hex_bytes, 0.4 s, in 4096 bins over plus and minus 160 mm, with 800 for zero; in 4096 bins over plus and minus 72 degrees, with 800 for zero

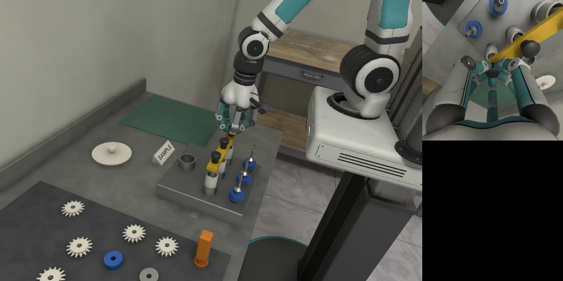R 131 461 789, -2 100 2, -93 -3 37, 18, tips 0 -17 145, 16 -5 145, 9 14 145, -10 14 146, -17 -5 145. Base. Camera 638, 8 54 84, 99 -15 0

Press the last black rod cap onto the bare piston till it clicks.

7F88007DA800800800C65800800800800800800800800800800800800800800800800800800
